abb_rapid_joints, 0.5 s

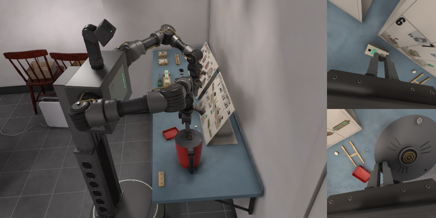R joints 97 -11 -109 85 -70 9 5, 462 65 195, 0 0 -100, 3 -100 0, 8. L joints 95 63 -122 95 -62 0 -23, 459 503 123, 0 0 -100, 58 -82 0, 16. Torso joints 831. Base. Camera 623 -1080 1219, -19 77 -61, 98 19 -7
T_ROB_R: MoveAbsJ [97.3,-11.2,-108.9,85.4,-70.4,8.5,5.4], vmax, fine, tool0;
T_ROB_R: g_MoveTo 8.0;
T_ROB_L: MoveAbsJ [94.9,62.6,-122.2,95.1,-62.1,-0.2,-23.1], vmax, fine, tool0;
T_ROB_L: g_MoveTo 15.7;
Set_torso [831.0];
Set_base [0.0,0.0,0.0];

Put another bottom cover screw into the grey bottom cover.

T_ROB_R: MoveAbsJ [97.1,-11.3,-109.1,85.0,-70.3,8.6,66.4], vmax, fine, tool0;
T_ROB_R: g_MoveTo 6.5;
T_ROB_L: MoveAbsJ [94.8,62.5,-122.2,94.9,-62.0,-0.2,-23.2], vmax, fine, tool0;
T_ROB_L: g_MoveTo 8.7;
Set_torso [831.8];
